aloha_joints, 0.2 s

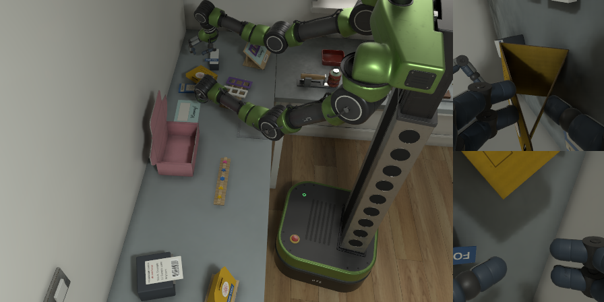R joints 10 52 48 -14 -105 -43, 783 -347 101, 44 14 -89, 74 51 45, 32, tips 0 -25 130, 12 24 131, -12 24 131. L joints -24 37 55 17 -64 -66, 695 -200 64, 23 -91 -35, 22 40 -89, 20, tips 0 21 146, 12 -19 146, -12 -14 145. Torso joints 551. Base. Camera 193 1130 1300, 19 -61 -77, -96 -29 -1
[-0.425, 0.640, 0.962, 0.301, -1.111, -1.154, 0.16, 0.000, 0.021, 0.146, 0.012, -0.019, 0.146, -0.012, -0.014, 0.145, 0.182, 0.909, 0.833, -0.253, -1.825, -0.758, 0.25, 0.000, -0.025, 0.130, 0.012, 0.024, 0.131, -0.012, 0.024, 0.131, 0.551, 0.000, 0.000, 0.000]

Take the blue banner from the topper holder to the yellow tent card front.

[-0.425, 0.640, 0.962, 0.300, -1.111, -1.154, 0.04, 0.000, 0.010, 0.142, 0.012, -0.009, 0.142, -0.012, -0.008, 0.143, 0.173, 0.901, 0.849, -0.373, -1.780, -1.031, 0.25, 0.000, -0.026, 0.130, 0.012, 0.024, 0.131, -0.012, 0.024, 0.130, 0.551, 0.000, 0.000, 0.000]
